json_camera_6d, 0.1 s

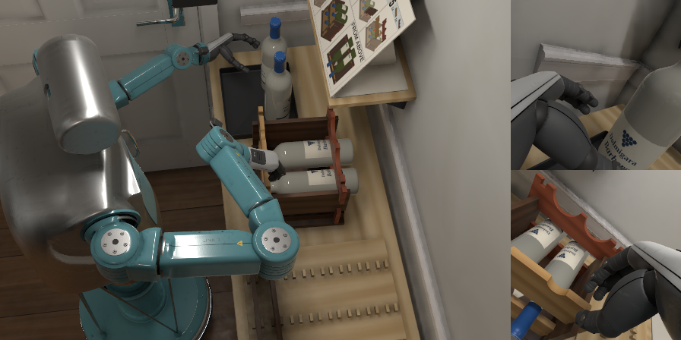R 19 11 1591, 1 42 91, 100 -6 2, 24, tips 15 27 124, 23 66 126, 6 66 126. L -15 -339 1924, 88 41 24, -28 85 -44, 87, tips 15 4 124, 21 -98 126, 4 -98 125. Base. Camera 1671, 0 -46 -89
{"right": {"position": [0.019, 0.011, 1.591], "rotation": [-0.062, -0.904, 0.423, 0.998, -0.059, 0.019], "gripper": 0.024, "thumb": [0.015, 0.027, 0.124], "index": [0.023, 0.066, 0.126], "middle": [0.006, 0.066, 0.126]}, "left": {"position": [-0.015, -0.339, 1.924], "rotation": [0.387, -0.320, -0.865, -0.279, 0.853, -0.440], "gripper": 0.087, "thumb": [0.015, 0.004, 0.124], "index": [0.021, -0.098, 0.126], "middle": [0.004, -0.098, 0.125]}, "base": [0.000, 0.000, 0.000]}

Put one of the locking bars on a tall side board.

{"right": {"position": [0.022, 0.058, 1.571], "rotation": [-0.079, -0.896, 0.438, 0.997, -0.077, 0.023], "gripper": 0.024, "thumb": [0.015, 0.027, 0.124], "index": [0.023, 0.066, 0.126], "middle": [0.006, 0.066, 0.126]}, "left": {"position": [-0.015, -0.340, 1.924], "rotation": [0.387, -0.319, -0.865, -0.277, 0.855, -0.439], "gripper": 0.088, "thumb": [0.015, 0.005, 0.124], "index": [0.021, -0.099, 0.126], "middle": [0.004, -0.097, 0.125]}, "base": [0.000, 0.000, 0.000]}
